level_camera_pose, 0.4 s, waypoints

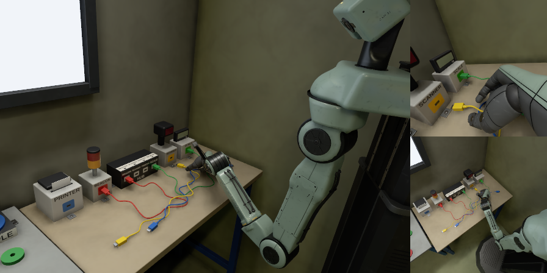R 6 631 1114, -62 67 41, 54 -2 84, 14, tips 20 33 149, 20 79 150, 8 52 89, -13 48 80. Base. Camera 666, 4 40 92, 99 -10 0
R501658528438567541554498584014t500500500i500500500m500500500r500500500 B500500500

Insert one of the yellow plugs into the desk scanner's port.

R493660538435567536547498588014t500499499
